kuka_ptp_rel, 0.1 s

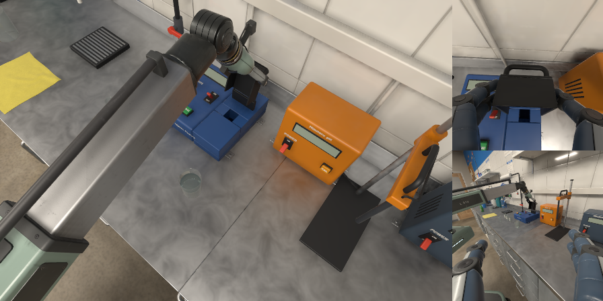R joints 13 95 147 80 -108 3, 581 -53 305, -9 98 -19, 100 8 -2, 126, tips 0 -75 146, 12 74 147, -12 74 147. L joints 51 98 262 4 -64 83, 573 795 203, 41 40 -82, 70 -71 0, 83, tips 0 49 146, 12 -51 147, -12 -51 147. Torso joints 674. Camera 442 288 721, 9 48 -87, 99 -10 4

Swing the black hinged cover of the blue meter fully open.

L: PTP_REL {A1 0.12, A2 0.10, A3 -4.8, A4 0.24, A5 -0.16, A6 -0.38}
L: GRIP(107.5)
L: SET_thumb({thumb_x 0.0, thumb_y 1.0, thumb_z 0.0})
